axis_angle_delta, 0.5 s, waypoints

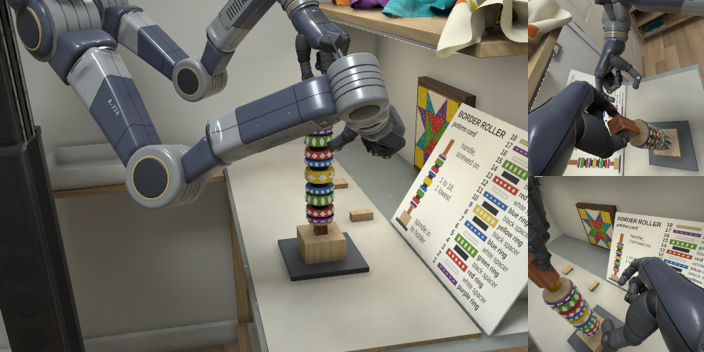R 538 -281 270, -24 67 -70, 94 34 0, 38, tips 15 10 114, 15 83 115, 6 43 74, -10 40 66, -22 39 59. L 498 -188 350, 0 1 -100, -45 89 1, 11, tips 16 -28 124, 16 -63 126, 7 -45 63, -10 -42 56, -22 -42 51. Base. Camera 290 -1111 544, 10 93 -35, 99 -13 -5

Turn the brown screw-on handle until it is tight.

right position: 0.0 0.0 0.0; gripper: 3.8; thumb: 0.0 0.0 0.0; index: -0.1 0.0 0.0; middle: 0.0 0.0 0.0; ring: 0.0 0.0 0.0; little: 0.0 0.0 0.0
left position: 0.0 0.0 0.0; rotation: -0.01 0.01 -1.00 50.9; gripper: 0.0; thumb: 0.1 -2.2 -0.7; index: 0.3 2.1 -0.8; middle: 0.0 0.0 0.0; ring: 0.0 0.0 0.0; little: 0.0 0.0 0.1
